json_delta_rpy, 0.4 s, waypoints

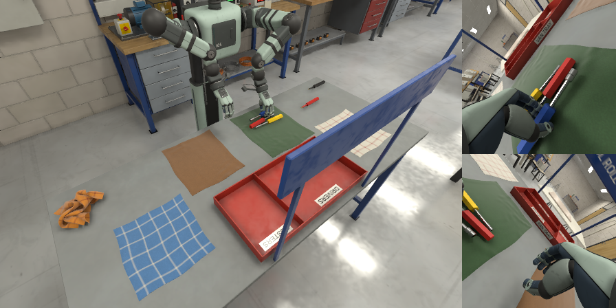R 441 -209 121, 0 -1 -100, 100 -2 0, 28, tips 13 19 104, 18 60 105, 3 60 105, -11 60 102. L 448 24 18, -1 -1 -100, -100 6 1, 16, tips 14 -24 104, 16 -52 105, 3 -52 104, -11 -52 102. Base. Camera 1177 -713 770, -57 40 -72, 59 81 -1

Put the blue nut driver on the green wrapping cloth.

{"right": {"position": {"x": -0.1, "y": -0.1, "z": 0.0}, "thumb": {"thumb_x": -0.1, "thumb_y": 0.1, "thumb_z": 0.0}, "index": {"index_x": 0.1, "index_y": 0.5, "index_z": 0.0}, "middle": {"middle_x": 0.1, "middle_y": 0.1, "middle_z": 0.0}, "ring": {"ring_x": 0.0, "ring_y": 0.1, "ring_z": 0.0}}, "left": {"position": {"x": -0.4, "y": 0.3, "z": -8.8}, "rotation": {"roll": 0.3, "pitch": -0.4, "yaw": 0.0}, "grip": 0.00, "thumb": {"thumb_x": 0.0, "thumb_y": -19.0, "thumb_z": -7.0}, "index": {"index_x": 0.0, "index_y": 11.2, "index_z": -3.9}, "middle": {"middle_x": 0.3, "middle_y": 5.5, "middle_z": -2.5}, "ring": {"ring_x": 0.7, "ring_y": 1.3, "ring_z": -0.2}}, "base": {"forward": 0.3, "left": 0.1, "turn_left": 0.0}}
